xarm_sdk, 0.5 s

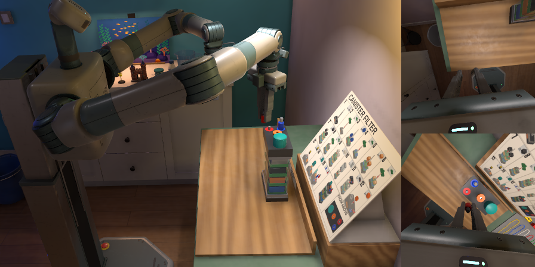R 669 -14 1104, -1 0 -100, 58 -81 0, 19. L 506 281 1049, 0 0 -100, 3 -100 0, 37. Base. Camera 513 -1119 1720, -5 85 -52, 100 2 -5
right.set_servo_cartesian([668.9, -14.4, 1103.5, -179.9, 0.4, 35.5])
right.set_gripper_position(123)
left.set_servo_cartesian([506.0, 281.4, 1049.4, 179.9, 0.0, 1.9])
left.set_gripper_position(245)
base.move(0.0, 0.0, 0.0)

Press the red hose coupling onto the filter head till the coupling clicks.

right.set_servo_cartesian([692.1, 15.5, 1096.8, -180.2, 0.1, 36.2])
right.set_gripper_position(75)
left.set_servo_cartesian([506.1, 280.8, 1049.5, 179.9, 0.0, 1.9])
base.move(0.1, 0.0, 0.0)
